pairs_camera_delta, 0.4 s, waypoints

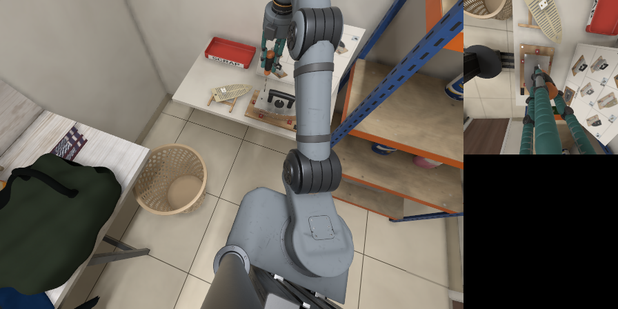R 149 -351 747, 0 39 92, -47 -81 35, 38. Base. Camera 810, 0 -40 -92

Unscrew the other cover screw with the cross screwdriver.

position x=+54 y=+10 z=-41 rotation rx=+12.4 ry=+6.9 rz=+25.4 grip=-14 | base forward=+0 left=+0 turn_left=+0.0
